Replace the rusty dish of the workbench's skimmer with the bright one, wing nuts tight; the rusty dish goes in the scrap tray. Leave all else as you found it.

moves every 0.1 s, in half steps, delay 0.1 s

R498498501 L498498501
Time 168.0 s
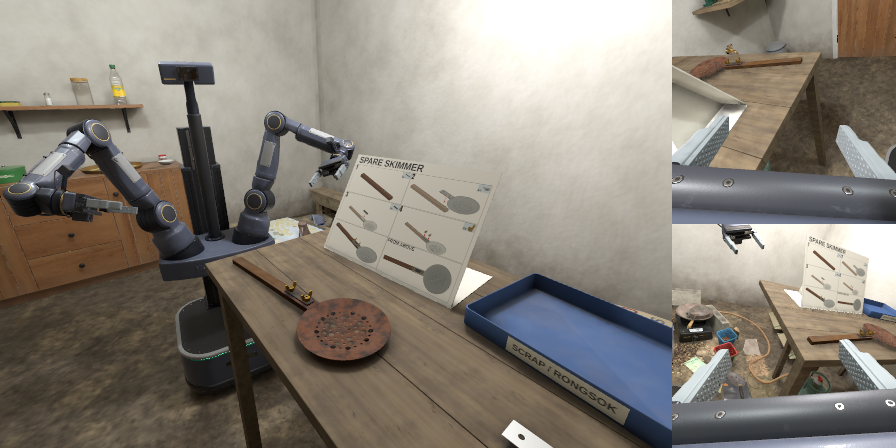C520 R356559457595520523529462412110e298514514 L487560534462536415419531549110e437511598

R498494501 L498494501
R499484503e500484500 L499484503e500484500
R501470502e500468500 L499470503e502468499
R501456502e500458500 L499456503e500458500
R498446501e502456504 L500446500e498458501
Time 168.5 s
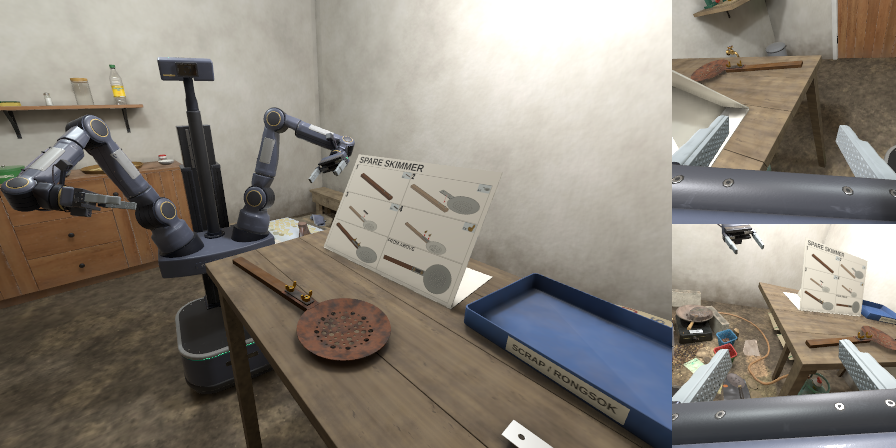C520 R356554457595520523529462412110e298510514 L487555534462536415419531549110e437508598

R498444501e500456504 L500444500e496456502
R499454503e501458502 L499454503e498458501
R499460503e500460500 L499460503e500460500
R499458503e500458500 L498458501e500458500
R498458501e499458498 L498458501e500458500
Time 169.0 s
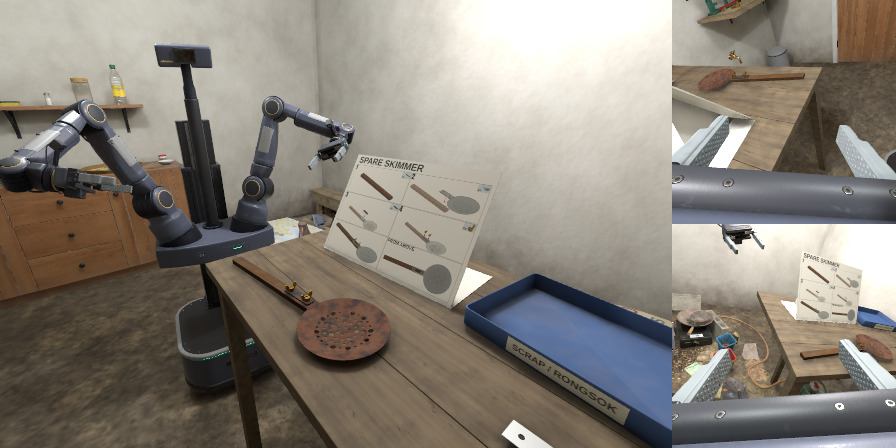C520 R356541457595520523529462412110e298499515 L487543534462536415419531550110e437497598

R498458501e499458498 L498458501e500458500
R498458501e499458498 L499458503e502458499
R498460501e499458498 L501460502e502458499
R499466503e500458496 L501466502e504458498
R501480502e500470496 L498480501e504470498
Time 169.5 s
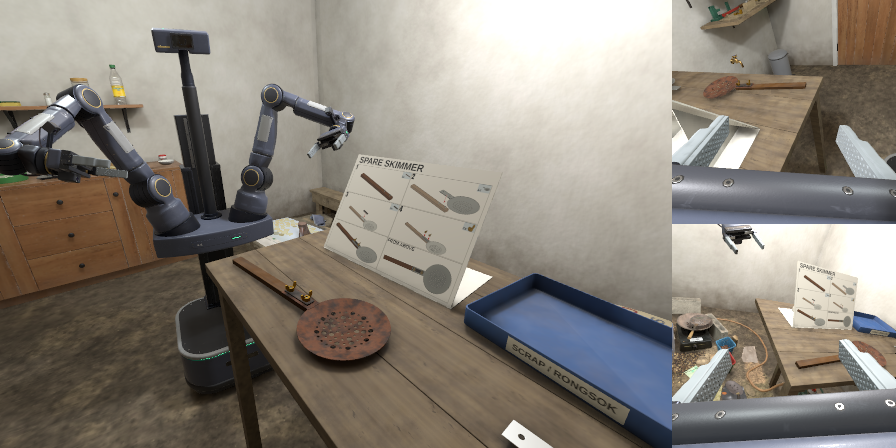C520 R356531457595520523529462412110e298488515 L487532534462536415419531549110e437486598

hold
hold
hold
hold
hold
B501497504
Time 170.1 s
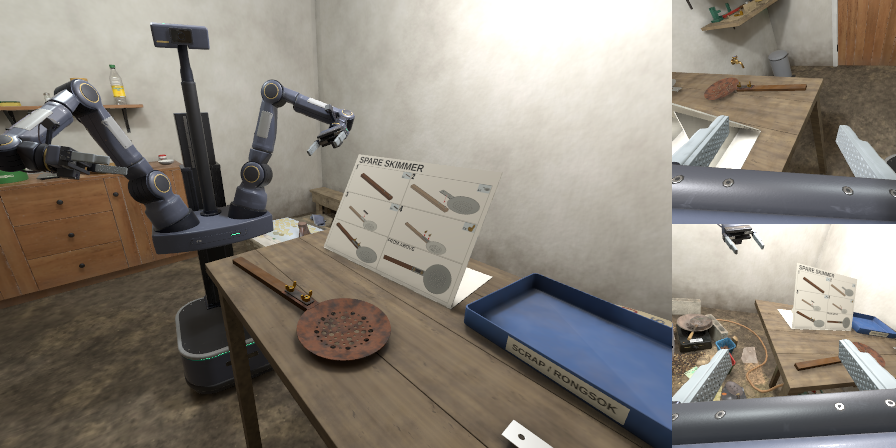C520 R356529457595520523529462412110e298484514 L487531534462536415419531549110e437482598

B502488515
B505474530
B508461546
B512451558
B514445566
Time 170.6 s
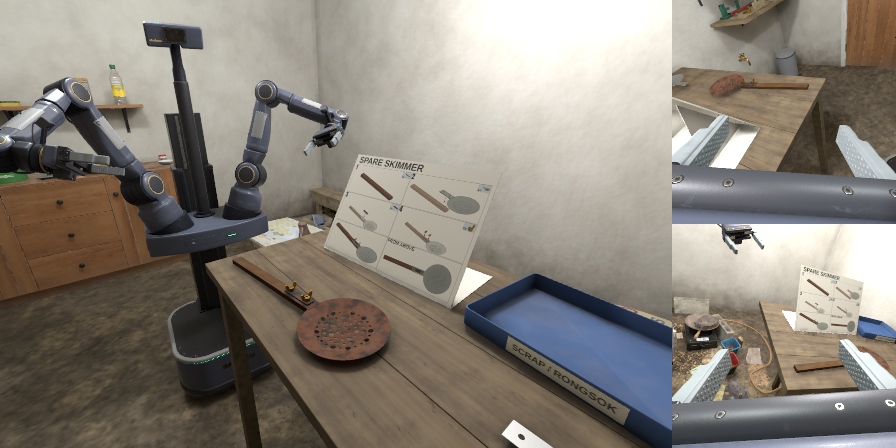C520 R358529451593520530536462415110e296484503 L482531538469536412415531543110e427482598

B514441570
B515439574
B514443569
B512450561
B509460548
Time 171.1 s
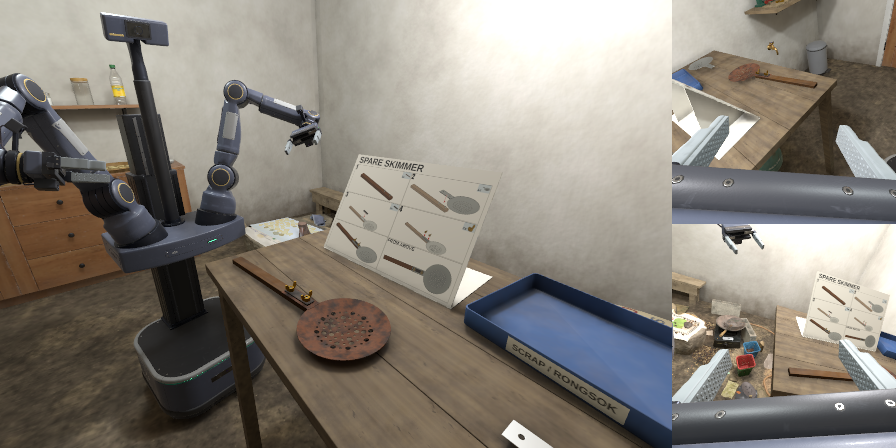C520 R367529431582520553556462427110e294484466 L465530546492536407407531520110e398482591

B506471534
B503484519
B501494508
B501494507
B501488513
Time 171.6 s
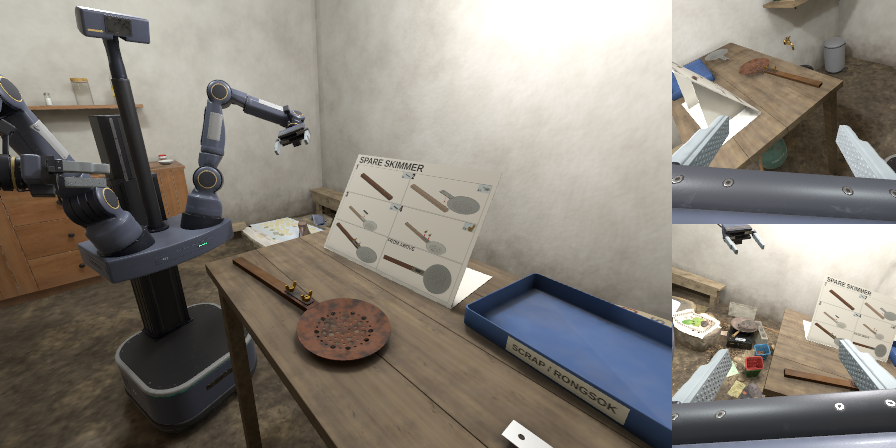C520 R373529423576520562564462433110e296484450 L458531548502536407405531510110e385482586

B502481521
B503475529
B505469536
B506463543
B506458549
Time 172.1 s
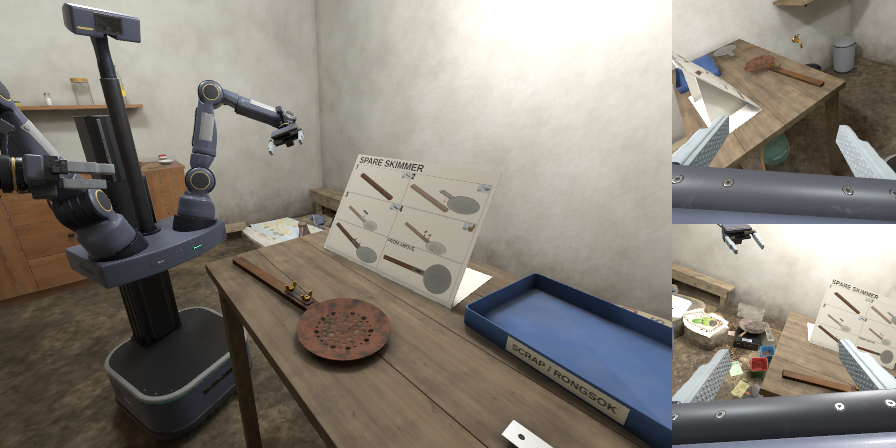C520 R377529418571520568570462439110e298484438 L451531551510536407405531501110e375482581

B507454555
B508449561
B509444566
L499498498 B510440570
B512436576
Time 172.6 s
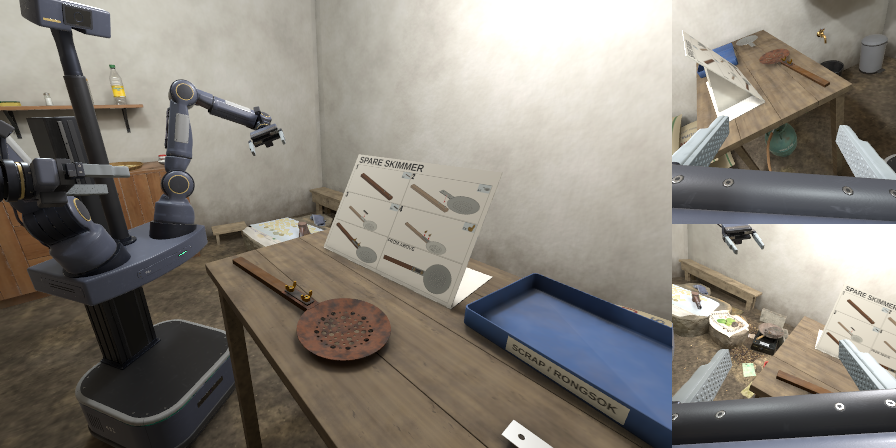C520 R388529407555520581581462455110e308484411 L434531552529536411407531482110e354482566

B512434577
B512432580
B513430584
B514427587
B513428584
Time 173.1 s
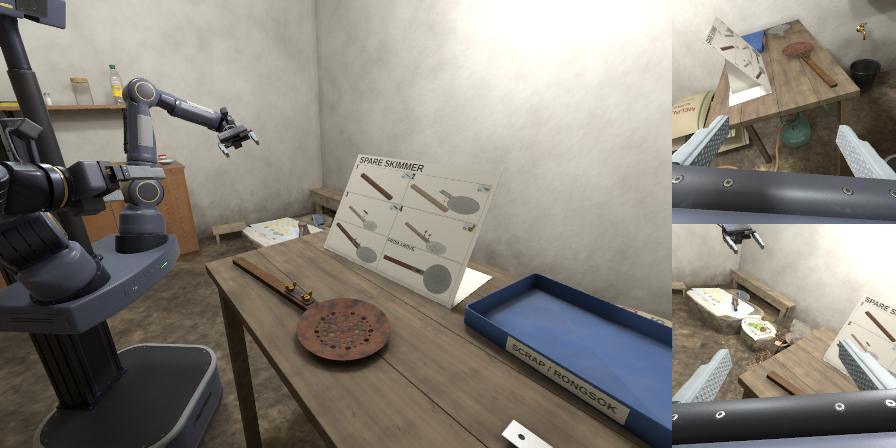C520 R409529397529520594590462480110e330484376 L409531548554536424416531455110e329482538

B513428585
B513428585
B513428585
B513428586
B513432581
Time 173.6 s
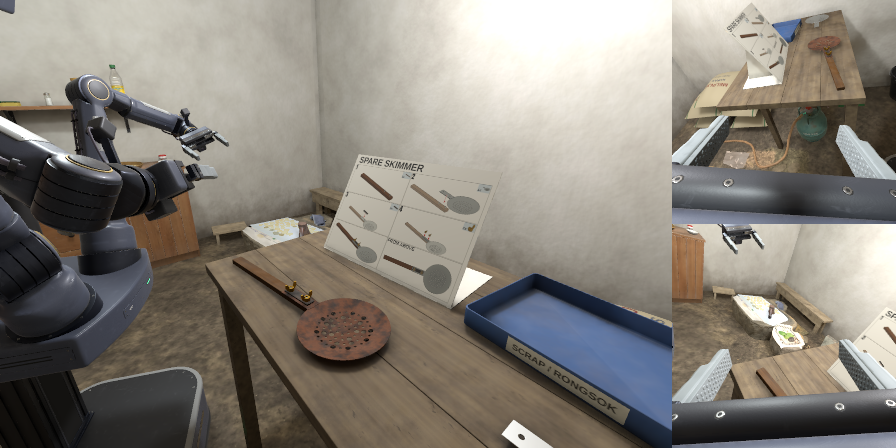C520 R433529392498520598592462509110e364484348 L386531536575536444434531431110e313482502

B512434578
B512435576
B510439572
B509443567
B509447562
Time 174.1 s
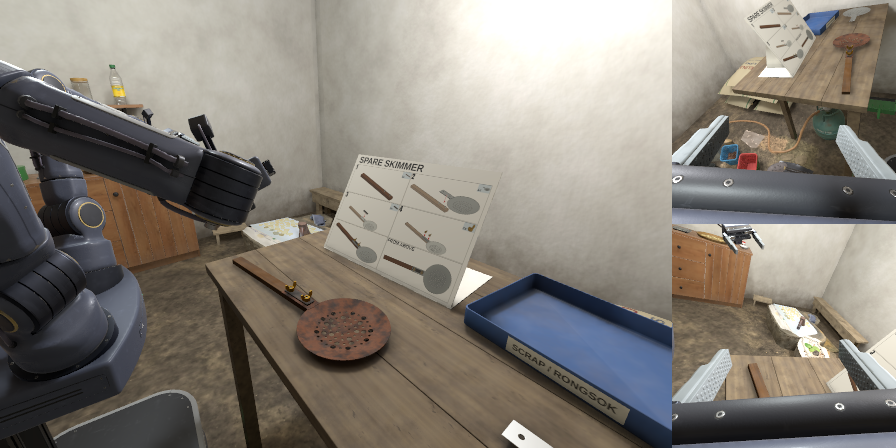C520 R455529394471520594586462535110e401484333 L370530519587536468456531416110e309482466

B508453556
B507458550
B505463544
B504467538
B503473531
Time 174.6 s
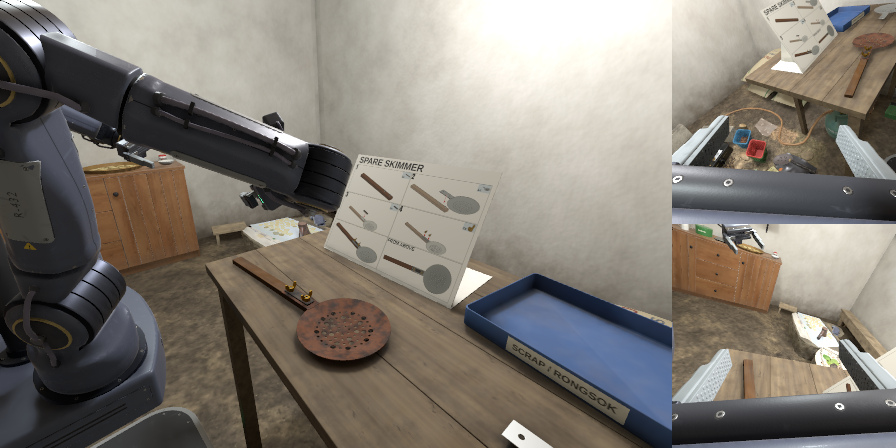C520 R470529399453520586577462551110e429484329 L361531506592536486474531409110e312482441

B503480523
B502486516
B501493509
hold
hold
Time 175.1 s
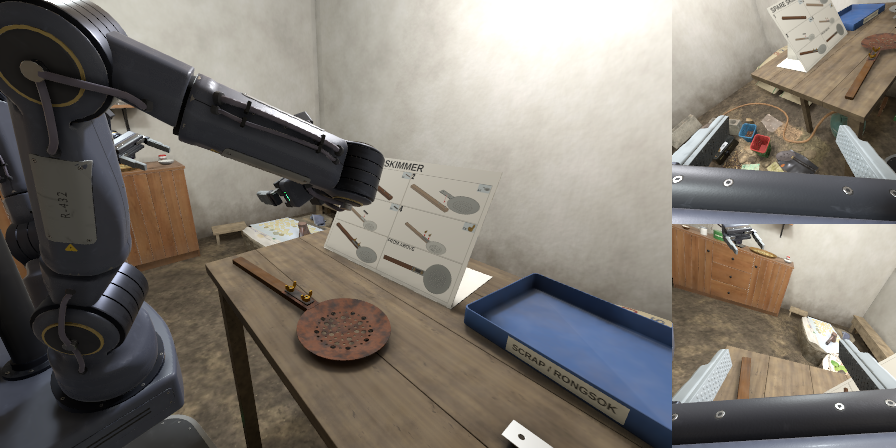C520 R475529402446520582573462557110e441484329 L359531500593536493481531407110e314482431

hold
hold
R486514493491490495500 L508504492500502500460
R469534490482478488500 L519510483499504503460
R453556482471464478500 L538520468498506505460
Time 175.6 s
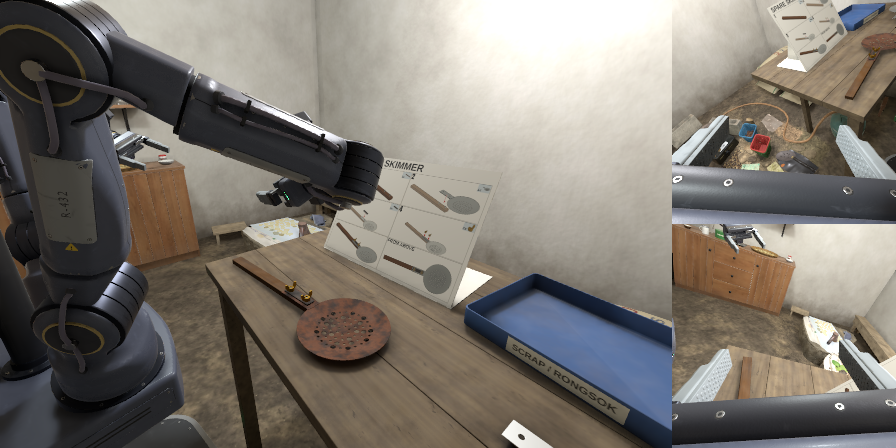C520 R474530402444522580571462560110e441484329 L359531499593536493481531407110e314482431

R444574472463452470460 L554528454498508505460
R451580467461446462460 L565536445496510506460
R462578464464444459460 L574542439495512509460
R478572466471446454460 L576542436495512509460
R491568469476446450460 L578542435497514508460
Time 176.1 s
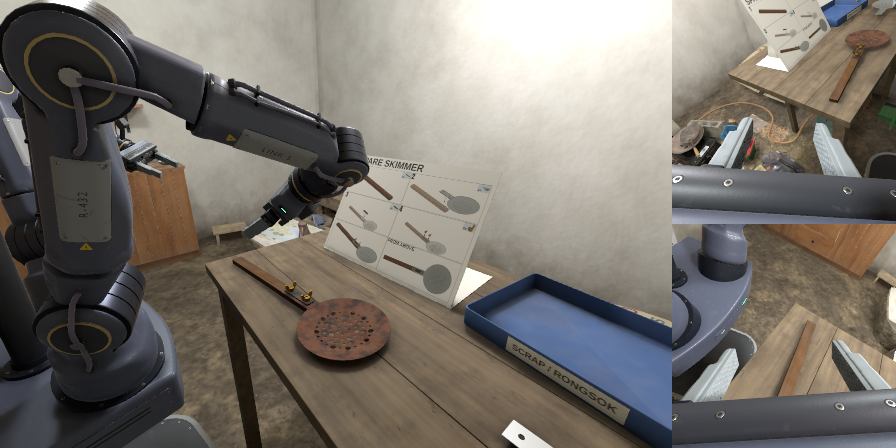C520 R462549396430559540529472592089e443485331 L374539488590541484472527408054e314481427

R506564478481444447466 L578544435497514508460
R518558487487444447500 L576544436495512509500
R530552500495444443500 L578544435495512509500
R536544512502446445500 L576542436495512509500
R539536529510446443500 L576542436495512509500
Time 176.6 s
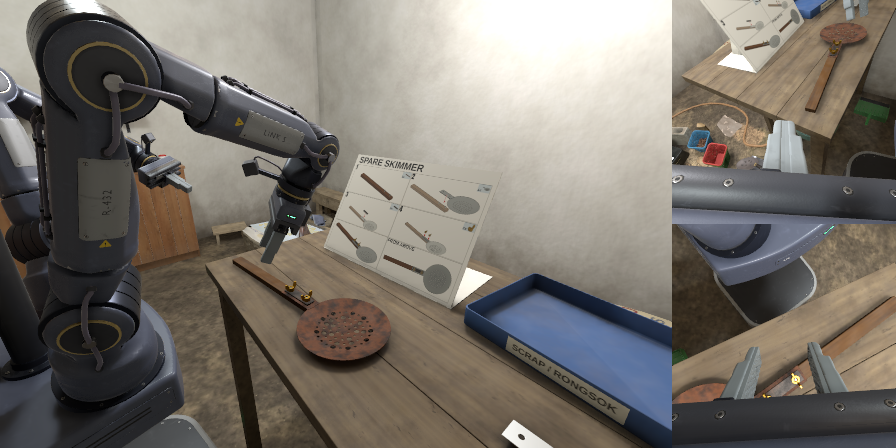C520 R464565391458591499471487595040e444485334 L395551470584547472459521411000e314482429

R538530540514448448500 L576542436497512508500
R529520542514458459500 L576542436497512508500
R520512530510470474500 L577542437495512509500
R509504516506484484500 L579542437495512509500
L577542437497512508500
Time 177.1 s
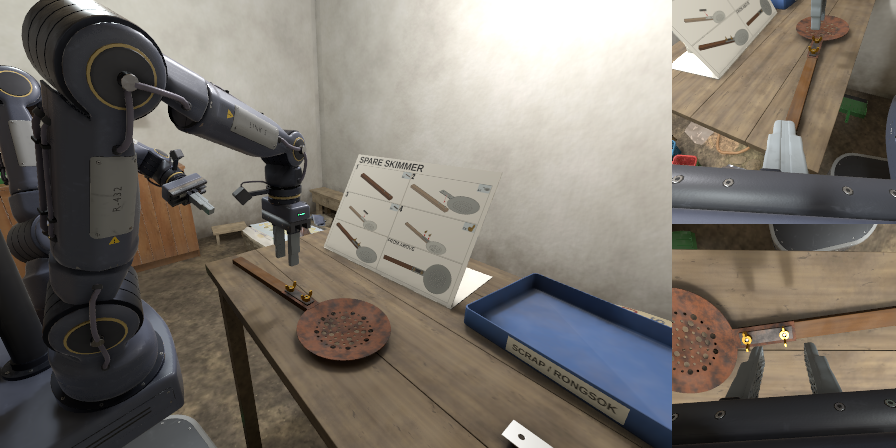C520 R473573400498600499432499573040e444484335 L415563453576552461447513416000e318485444

L577542437497512508500e561532578
L577542437495512509500
L576540440494512507500
L577542437496512506500
L571540442496512506500
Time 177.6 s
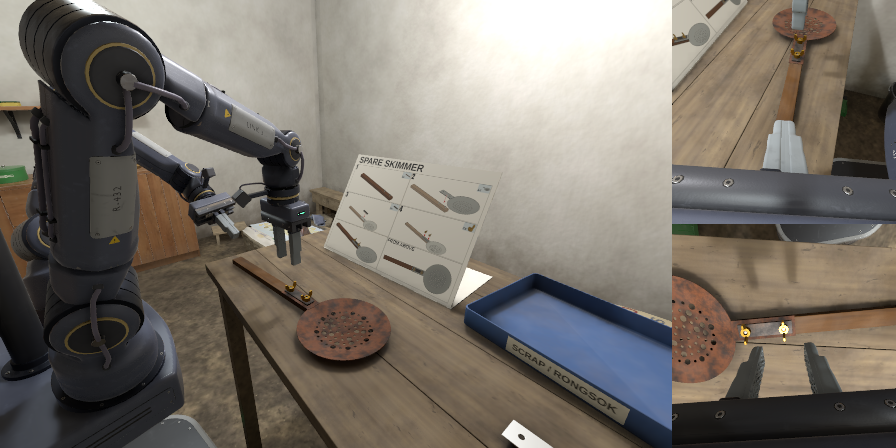C520 R474573401500600500430500572040e443484335 L436574437566556450437505423000e336493463

L561532451496510506500
L545522467498506505500
L526514480
L511506491
L503502497500500500500
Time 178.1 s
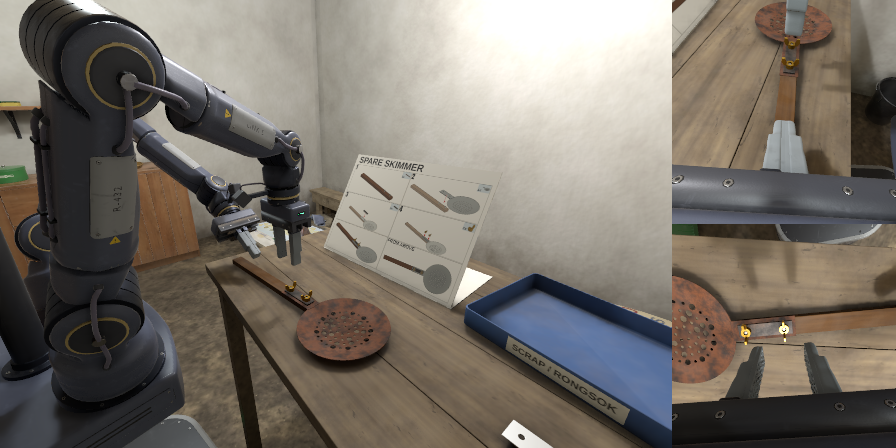C520 R474573401500600500430500572040e443484335 L450582425559558444431500428000e355499467

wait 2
L498498501
hold
L498496501
R497498499 L496496502
hold
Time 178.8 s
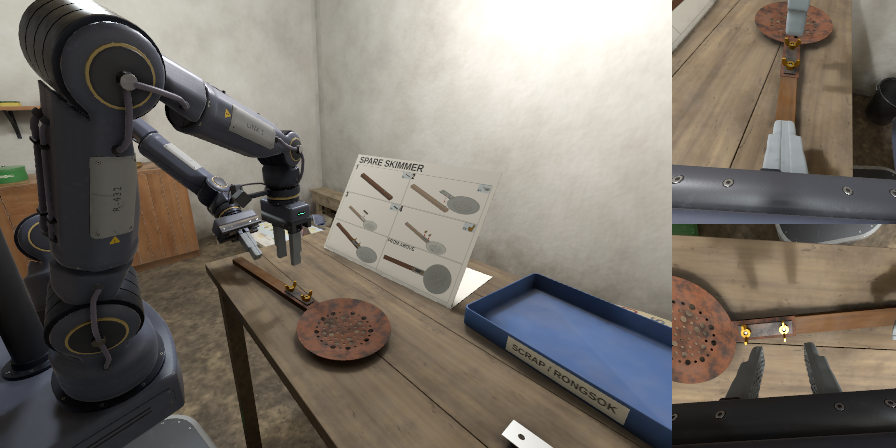C520 R474573401500600500431500572040e443484335 L450582425559558444431500428000e355500467

hold
hold
R499508498500500500478 L498510496
R499520498 L498522495
R499540498500498500500 L498534495
R497552499 L498538496
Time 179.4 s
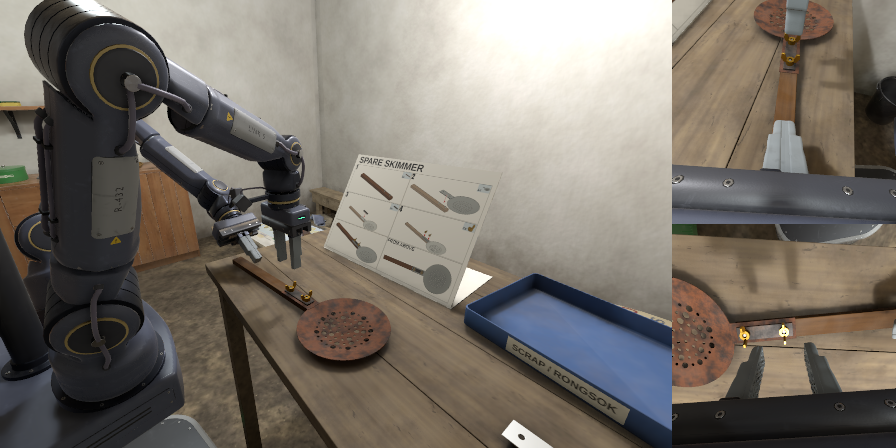C520 R474576401500600500430500572040e444484336 L450585425559558444431500428000e356501469

R497554499500498500500 L499532498
R497546499 L499520498
R499534498 L497514499
R497524499500498500482 L496514500500500500500
R497512499 L496518500
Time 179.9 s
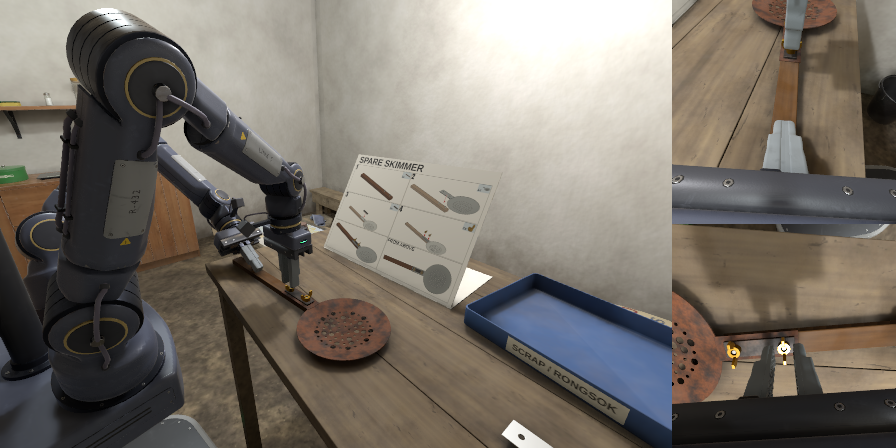C520 R473588401500600500429500571011e449486340 L450591424560557443431500428000e358506473

R500504500 L498522501
L498522501
hold
hold
R500502500502456499500
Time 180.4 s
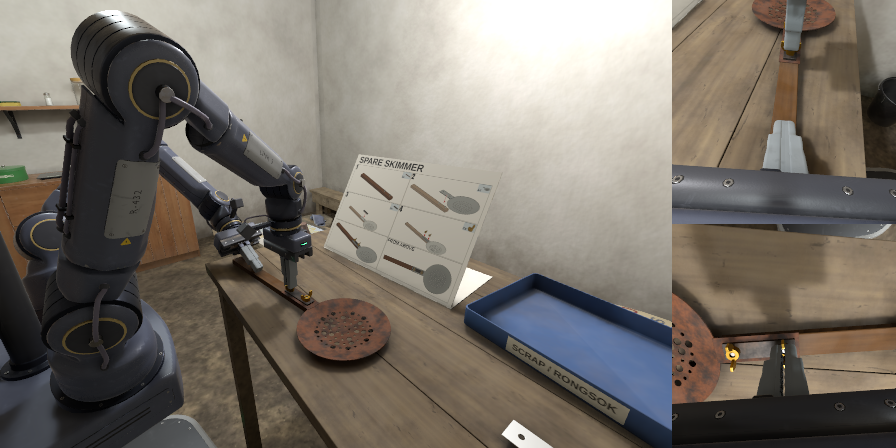C520 R473589401500600500429500570002e450487340 L450591424560555442431501428000e358508475

R500502500502412499500
R500502500500390500500
R498502501500392500500e514508492
R498502501500388500500
R498502501500394500538
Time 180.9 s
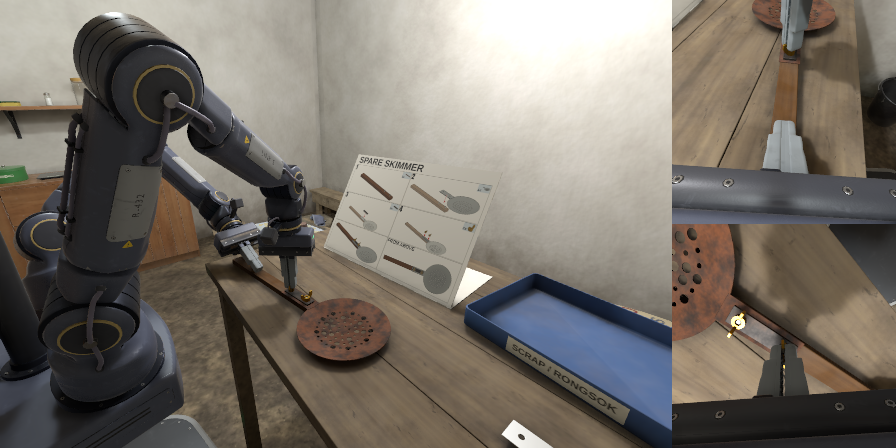C520 R473589401500600500400500499002e452488339 L450591424560555442431501428000e358508475

R498502501500434500500
R498502501500474500500
hold
hold
R499498498
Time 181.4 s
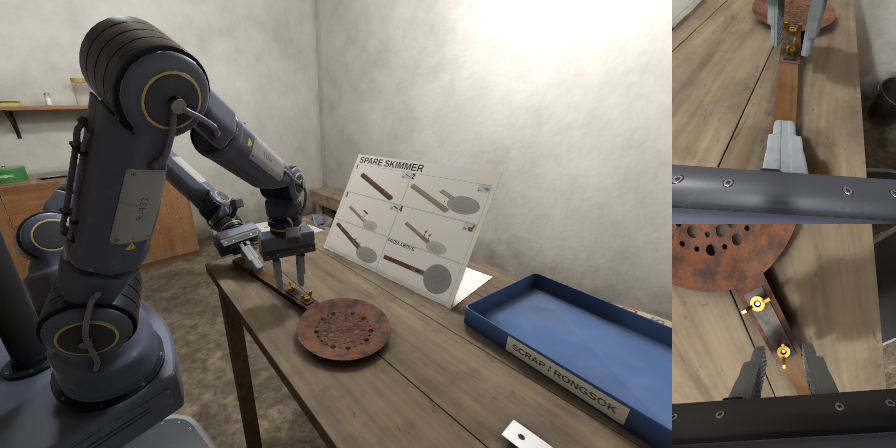C520 R473589401500600500408500460040e453489338 L450591424560555442431501428000e358508475

hold
hold
hold
R483504512
R468508521503498501500
R466508517
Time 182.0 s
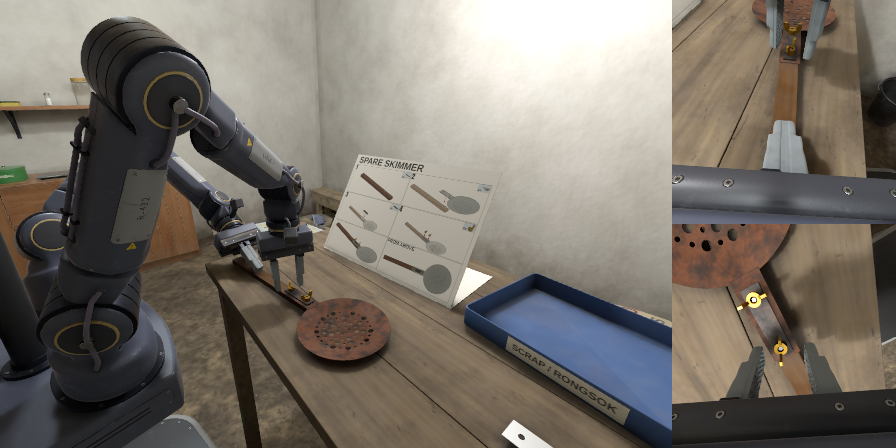C520 R471590402500600500408500460040e453489339 L450591424560555442431501428000e358508475

R474502505500500500500
R473500492
R469500483
R475498478
R486498478
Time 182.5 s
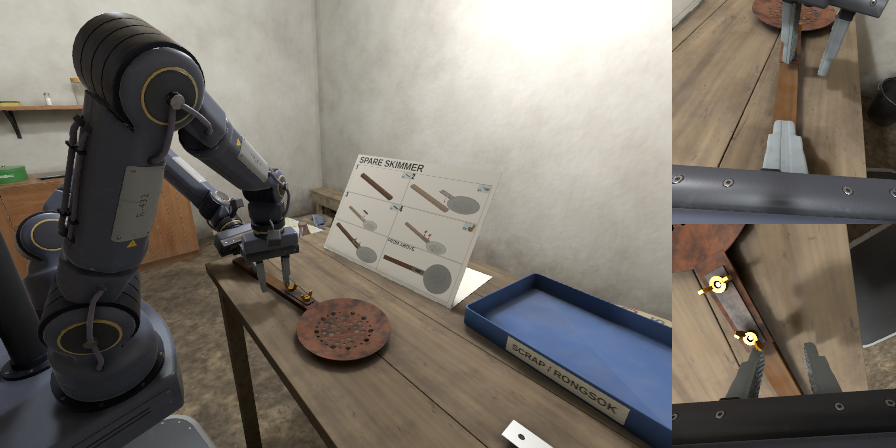C520 R463591402500600500409500459040e452488339 L450591424560555442431501428000e358508475

R500498476
R509500472
R519500468
R521500464
R523498477
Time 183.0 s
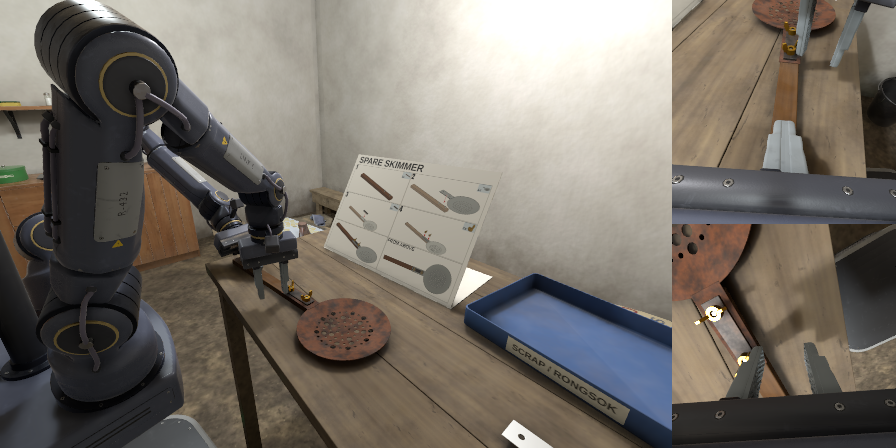C520 R465591394500600500409500459040e447486335 L450591424560555442431501428000e358508475

R521498493
R527500508
R531500515
R524500520
R511500524
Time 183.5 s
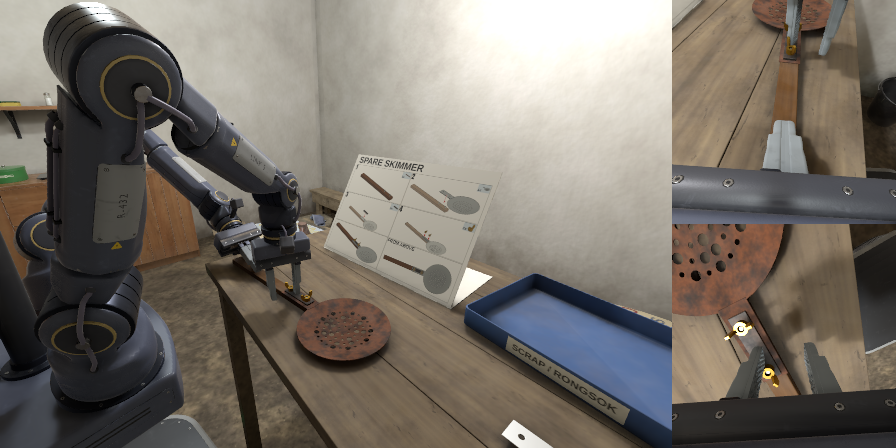C520 R472590394500600500409500459040e448486335 L450591424560555442431501428000e358508475

R498498525
R488498527
R481498532
R478500534
R478500520
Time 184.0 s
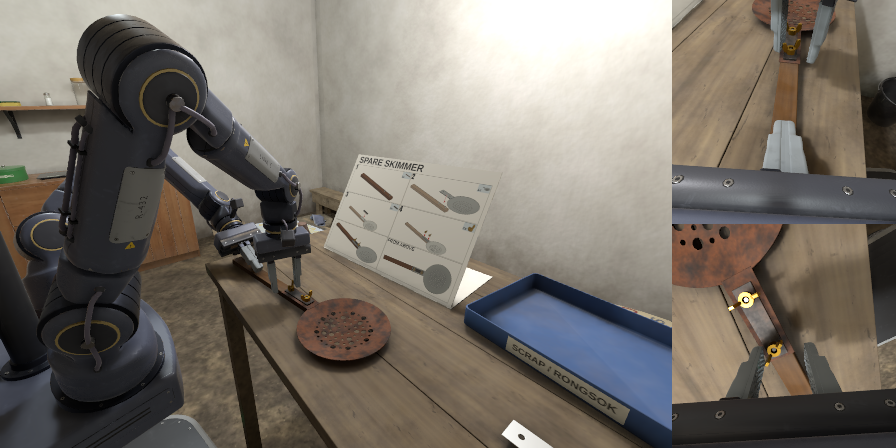C520 R470590402500600500409500459040e453488339 L450591424560555442431501428000e358508475

R478498505
R473498492
R467498484
R475500478
R488500477
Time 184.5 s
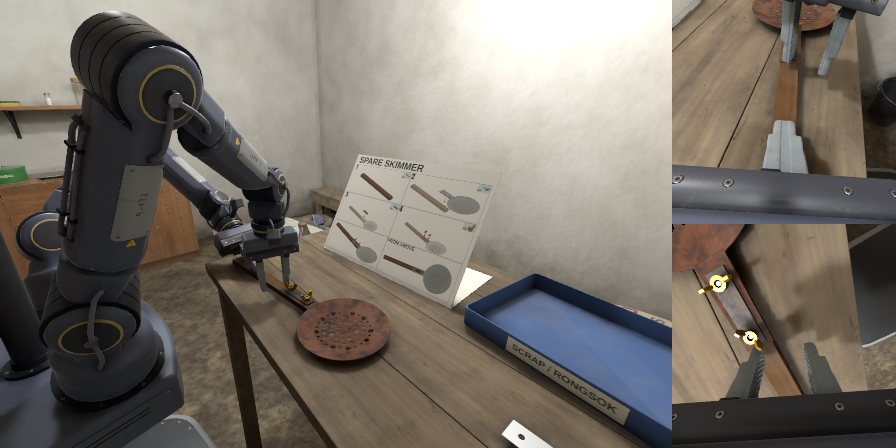C520 R463590402500600500409500459040e451487339 L450591424560555442431501428000e358508475

R502498475
R509498472
R518500466
R521500464
R522500475
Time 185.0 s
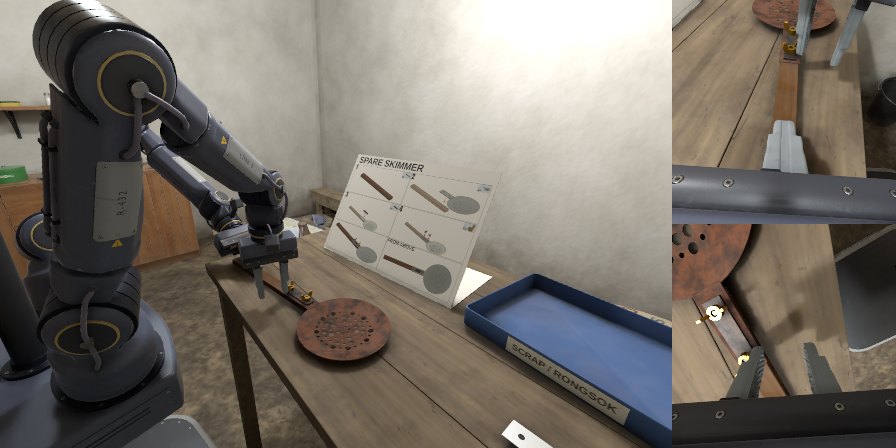C520 R465590394500600500409500459040e446486335 L450591424560555442431501428000e358508475

R521498493
R527498508
R531500517
R522500521
R510500522
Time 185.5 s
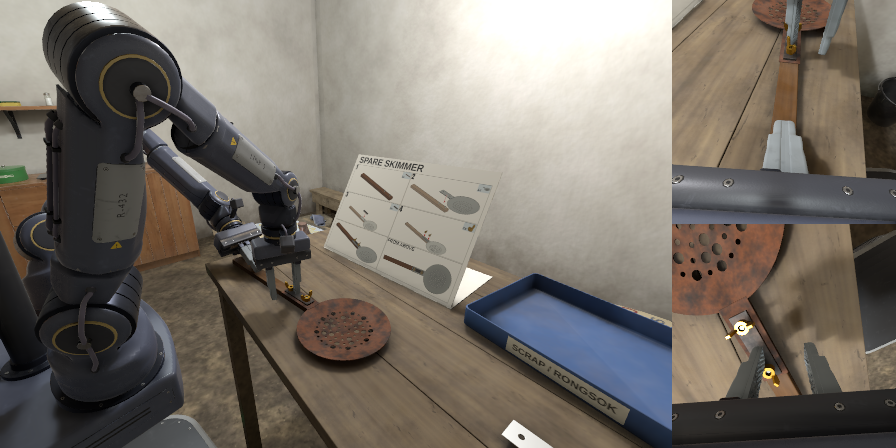C520 R472590395500600500409500459040e448486335 L450591424560555442431501428000e358508475

R498498525
R492498526
R492498517
hold
R498500501
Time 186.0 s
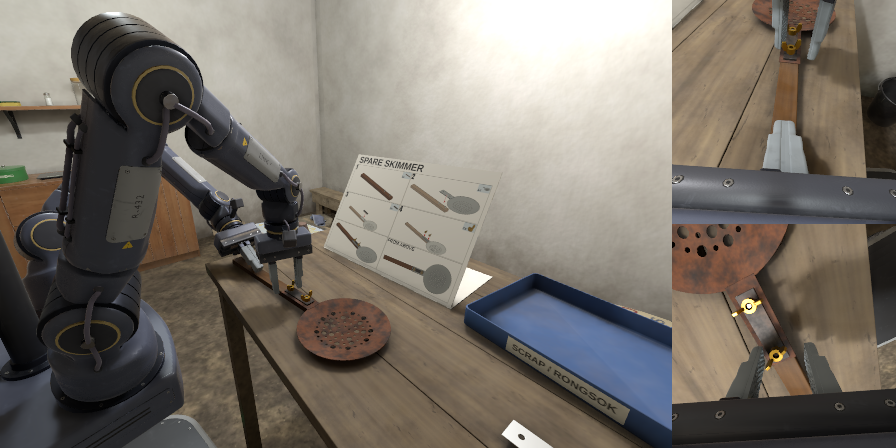C520 R472590400500600500409500459040e452488338 L450591424560555442431501428000e358508475

hold
R496500502
R489500514
R481500526
R478500520
R478498505
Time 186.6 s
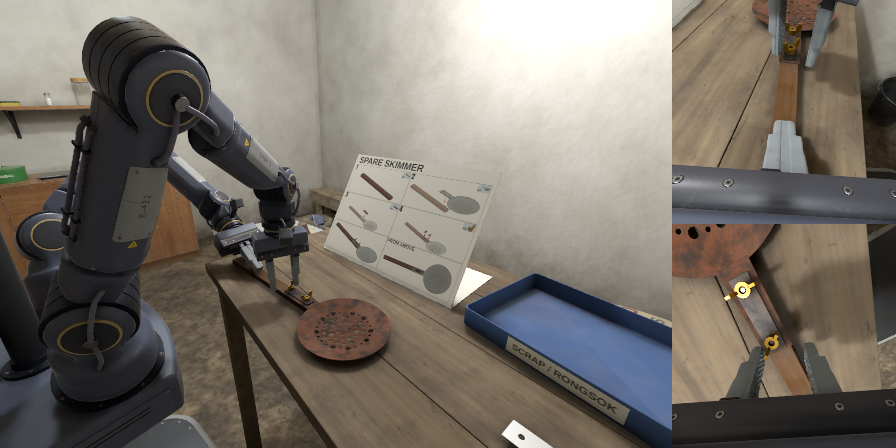C520 R469590404500600500409500459040e453488340 L450591424560555442431501428000e358508475

R473498492
R469500483
R473500479
R487500475
R502498475
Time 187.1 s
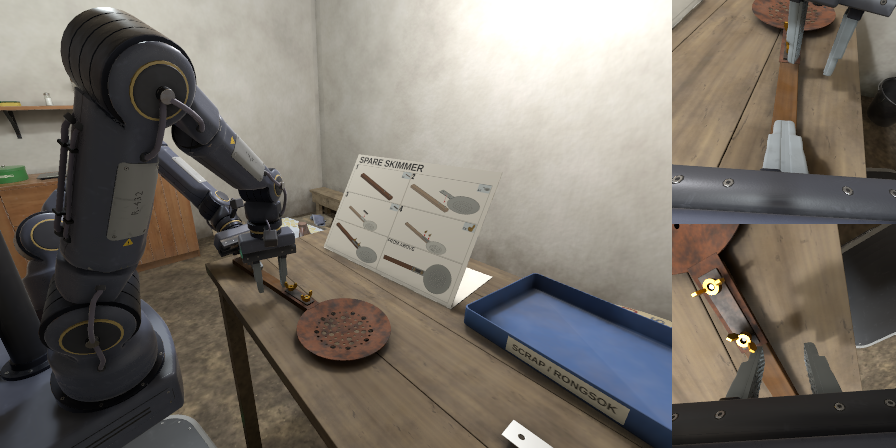C520 R463590401500600500409500459040e450487338 L450591424560555442431501428000e358508475

R511500471
R519500468
R520500465
R520498476
R521498493
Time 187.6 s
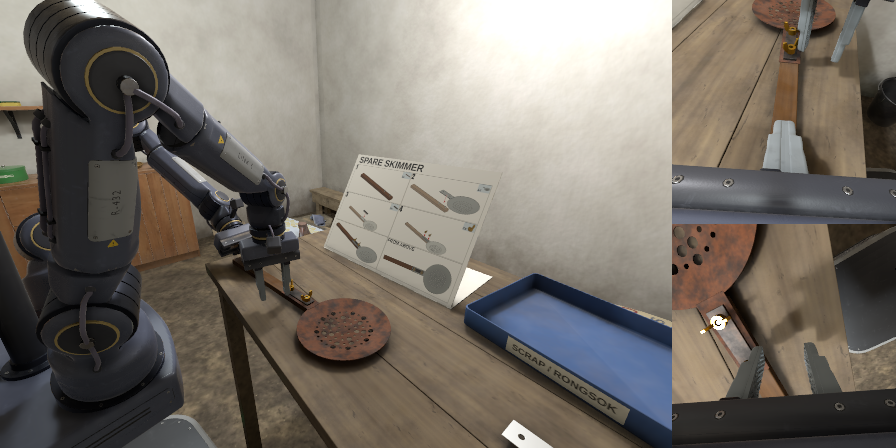C520 R466590393500600500409500459040e445485334 L450591424560555442431501428000e358508475

R527500508
R531500515
R524500520
R511498524e524512509
R498498525
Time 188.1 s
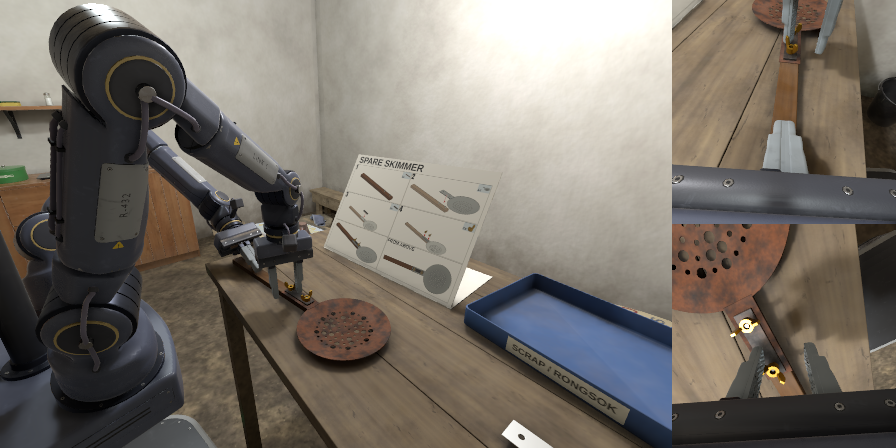C520 R472590396500600500409500459040e449486336 L450591424560555442431501428000e358508475

R490500526
R481500532
R478498534
R477498521
R478500505
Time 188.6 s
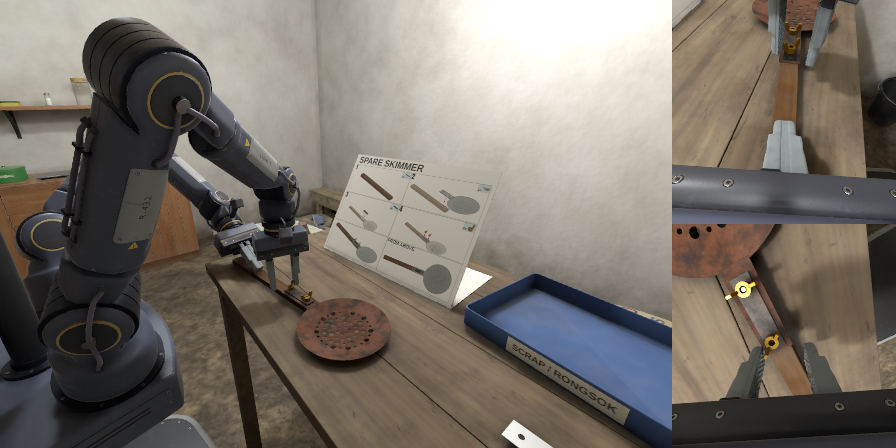C520 R469590404500600500409500459040e453489339 L450591424560555442431501428000e358508475

R473500492
R469498483
R473498479
R488500477
R502500475
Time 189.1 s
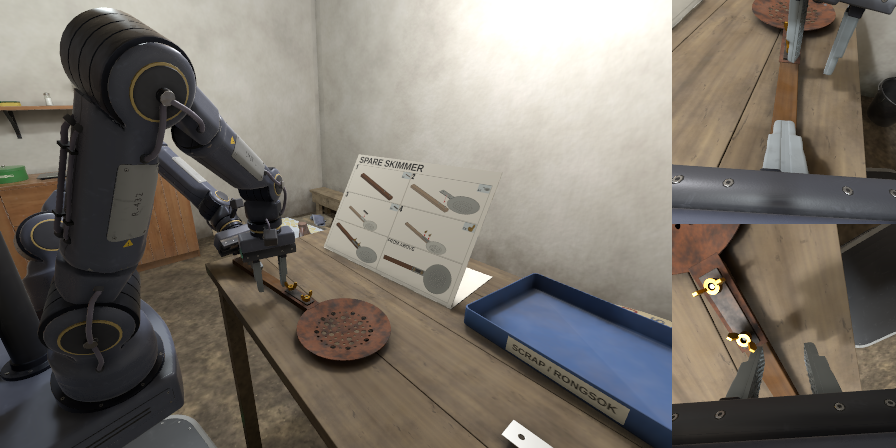C520 R463590401500600500409500459040e450487338 L450591424560555442431501428000e358508475

R511500471
R518500466
R521500464
R521498478
R519500494
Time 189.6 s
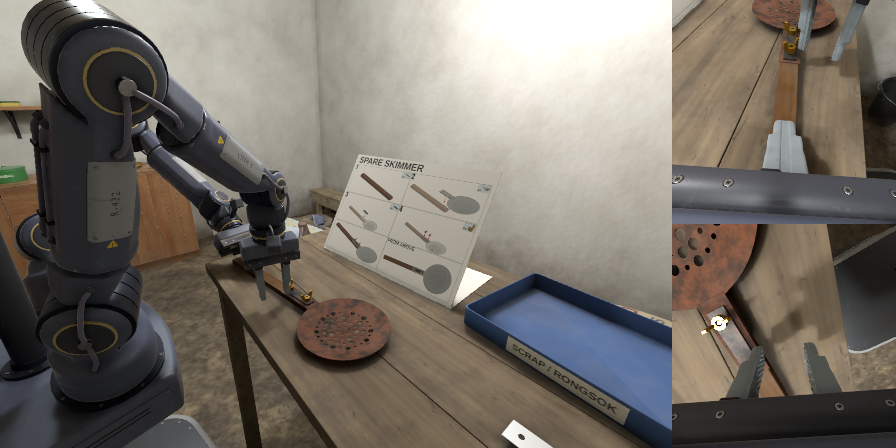C520 R466590393500600500409500459040e445485333 L450591424560555442431501428000e358508475

R527500508
R531500517
R523500523
R512498523
R510498517
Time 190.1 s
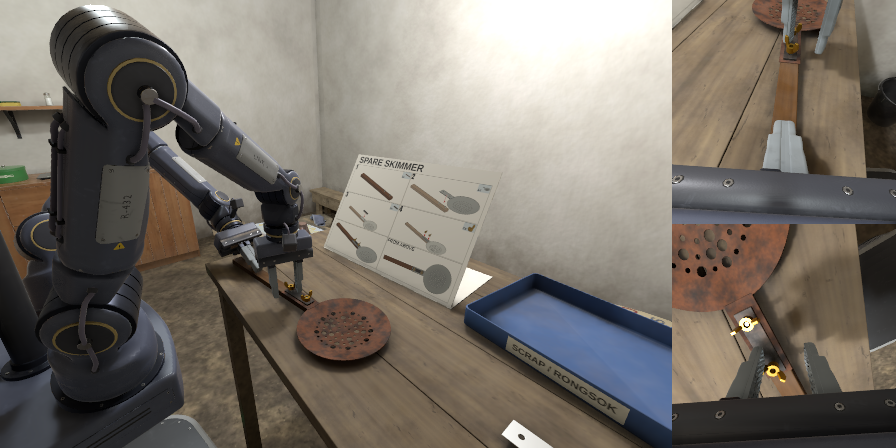C520 R472590396500600500409500459040e449487335 L450591424560555442431501428000e358508475

R512500512
R505500515
R496498519
R491498515
hold
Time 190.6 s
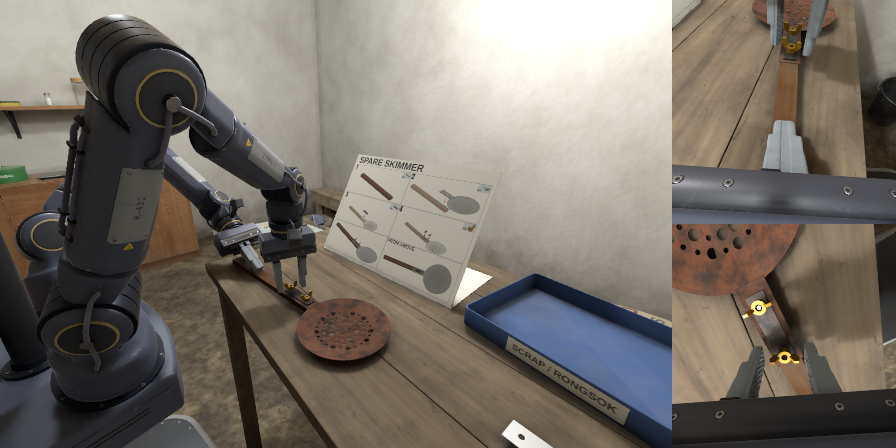C520 R474590400500600500409500459040e452488338 L450591424560555442431501428000e358508475

hold
R499498498500500500482
R499500498
hold
hold
hold
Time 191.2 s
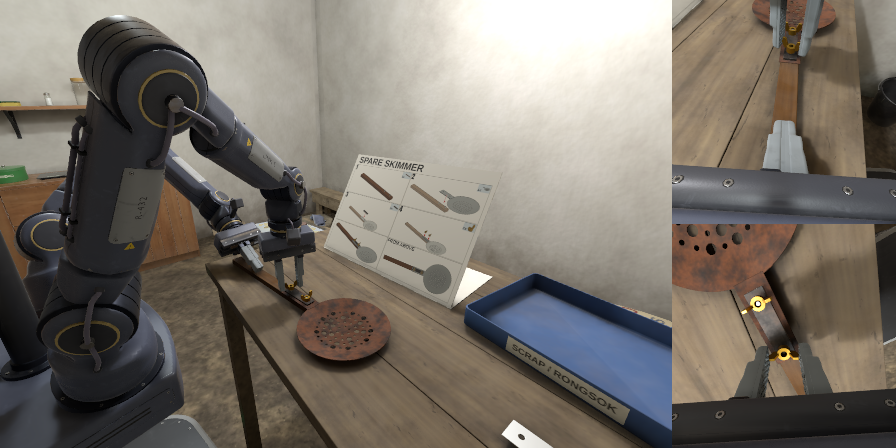C520 R473590401500600500409500459029e453488338 L450591424560555442431501428000e358508475

hold
R499500498500500500492
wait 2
R499500498500454500500
R499500498500408500500
R499500498500388500500
R500498500500396500500
R500496500500432500500
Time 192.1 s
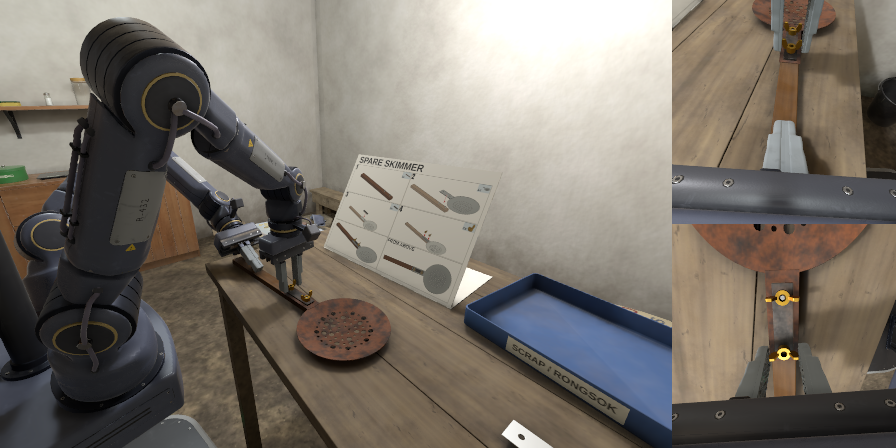C520 R473590401500600500441500419028e454489338 L450591424560555442431501428000e358508475

R500490500
R500476500502496499500
R498468501
R497476499
hold
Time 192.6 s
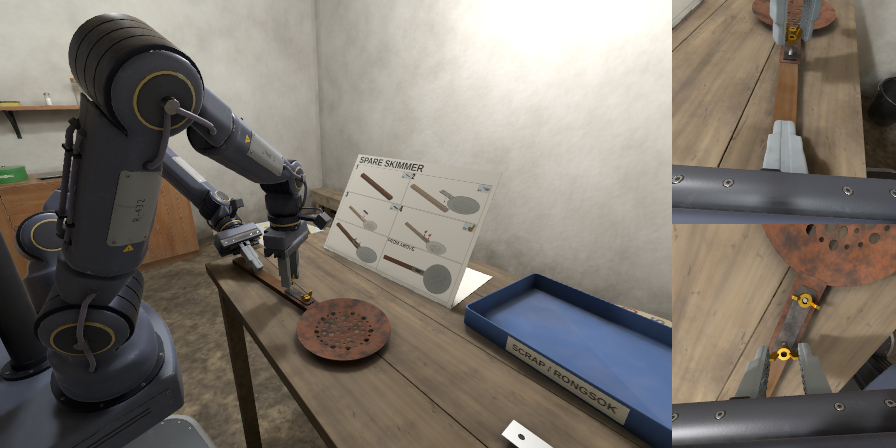C520 R473585401500600501468501405028e452488336 L450591424560555442431501428000e358508475

hold
R500500500
hold
hold
hold
R500500500
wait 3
R504500505500508500500
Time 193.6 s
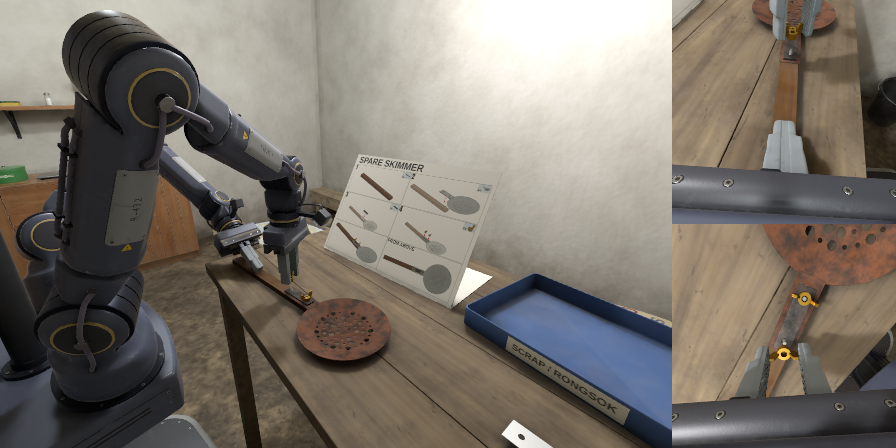C520 R473584401500600501468500405028e452488336 L450591424560555442431501428000e358508475

R512504512500518500500
R524508524500534500500e532516519
R532512534500548500500
R542514540500558500500
R540520541499558498500
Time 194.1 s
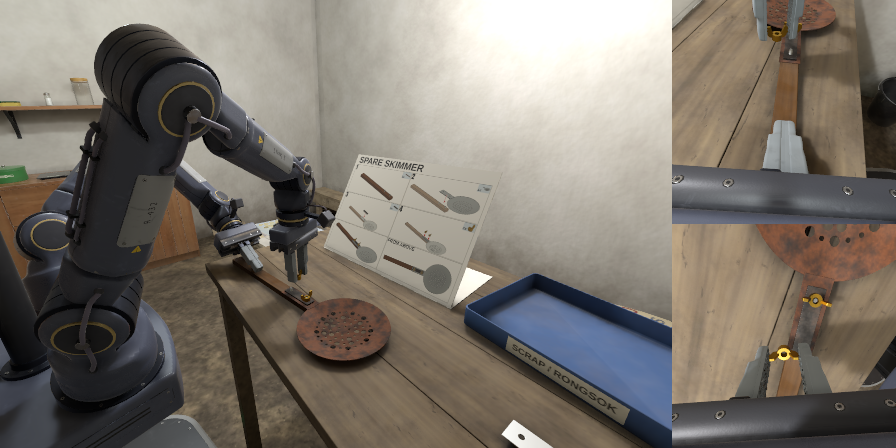C520 R478586405500600500447500415028e457491339 L450591424560555442431501428000e358508475

R528532529499542498500
R514538516500522500500
R504532505500510500500
R500522500500504500512
R499512498
